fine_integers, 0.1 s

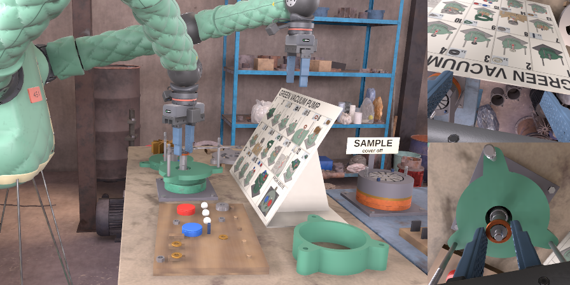R 566 -189 113, 0 0 -100, 73 68 0, 31. L 872 -146 298, 0 0 -100, 0 100 0, 110. Camera 508 -1324 389, 12 97 -22, 99 -11 3
56610,-18883,11331,-12522,-28788,-46,3061,87231,-14631,29758,12,-31397,-38,11000

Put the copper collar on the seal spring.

56529,-18905,10682,-12529,-28793,-35,2481,87217,-14626,29774,10,-31408,-23,11000
